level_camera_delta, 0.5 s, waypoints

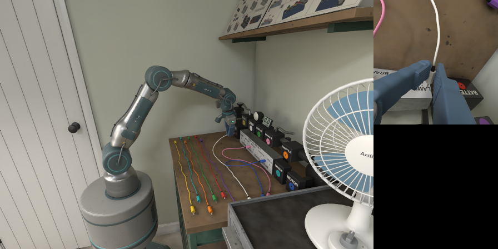R 219 485 1107, 11 95 28, -19 -26 95, 10. Base. Camera 568, -3 35 94, 100 7 0

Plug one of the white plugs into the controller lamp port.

R523543504500500499497 B500500500
